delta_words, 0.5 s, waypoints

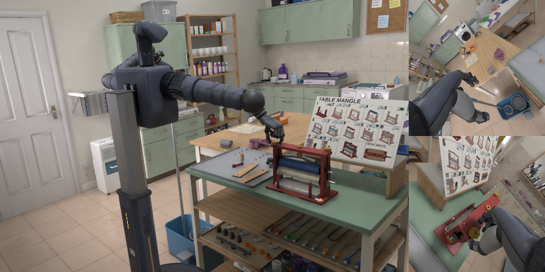R 301 468 1527, 0 100 0, 88 0 -48, 20, tips 15 22 124, 15 72 125, 6 43 74, -10 40 66, -22 39 59. L -242 189 2082, 0 100 0, -74 0 -67, 75, tips 15 -2 125, 24 -92 125, 6 -92 126, -10 -40 66, -21 -40 59. Base. Camera 701, -2 26 97, 100 8 0

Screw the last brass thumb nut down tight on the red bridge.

R down 1 ccw 24 open 1t500500500i500499500m500500500r500500500l500500500 L right 0 open 1t500500500i500500500m500500500r500500500l500500499 B500500500
